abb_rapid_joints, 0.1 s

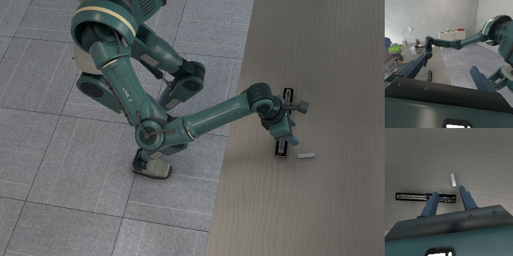R joints 51 46 -34 87 -123 84 6, 595 -335 121, 44 10 -89, 25 -97 1, 50. L joints 48 32 -22 96 127 -80 112, 441 82 332, -21 -98 -7, -93 22 -31, 110. Torso joints 311. Camera 569 -1013 1270, -19 48 -85, 97 20 -10
T_ROB_R: MoveAbsJ [50.8,46.5,-34.5,86.8,-123.2,84.0,6.5], vmax, fine, tool0;
T_ROB_R: g_MoveTo 50.4;
T_ROB_L: MoveAbsJ [48.3,32.0,-22.2,96.0,127.2,-79.9,111.7], vmax, fine, tool0;
T_ROB_L: g_MoveTo 110.0;
Set_torso [311.5];

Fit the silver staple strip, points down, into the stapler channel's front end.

T_ROB_R: MoveAbsJ [50.5,44.0,-35.8,81.8,-124.6,81.3,5.5], vmax, fine, tool0;
